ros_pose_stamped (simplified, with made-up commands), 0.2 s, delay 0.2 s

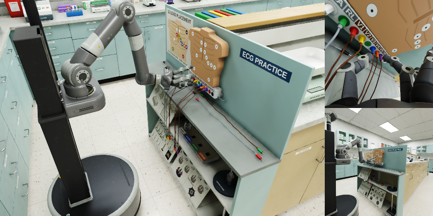R 682 -43 890, 90 -43 -11, -15 -54 82, 27, tips 0 -29 177, 30 125 157, 0 22 179, -30 118 163. Base. Camera 4 -1159 1580, 33 76 -56, 91 -42 -2
pose: {position: {x: 0.6816, y: -0.0435, z: 0.8896}, orientation: {x: 0.719, y: 0.198, z: 0.504, w: 0.434}}
gripper: {position: 0.0271}
thumb: {thumb_x: 0.0000, thumb_y: -0.0288, thumb_z: 0.1770}
index: {index_x: 0.0303, index_y: 0.1247, index_z: 0.1570}
middle: {middle_x: 0.0000, middle_y: 0.0216, middle_z: 0.1786}
ring: {ring_x: -0.0303, ring_y: 0.1179, ring_z: 0.1629}
base: {forward: 0.0000, left: 0.0000, turn_left: 0.000}

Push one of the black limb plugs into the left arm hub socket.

pose: {position: {x: 0.6467, y: 0.0344, z: 0.9195}, orientation: {x: 0.768, y: 0.162, z: 0.501, w: 0.365}}
gripper: {position: 0.0218}
thumb: {thumb_x: 0.0000, thumb_y: -0.0246, thumb_z: 0.1761}
index: {index_x: 0.0303, index_y: 0.1252, index_z: 0.1565}
middle: {middle_x: 0.0000, middle_y: 0.0211, middle_z: 0.1787}
ring: {ring_x: -0.0303, ring_y: 0.1243, ring_z: 0.1577}
base: {forward: -0.0002, left: 0.0000, turn_left: 0.000}
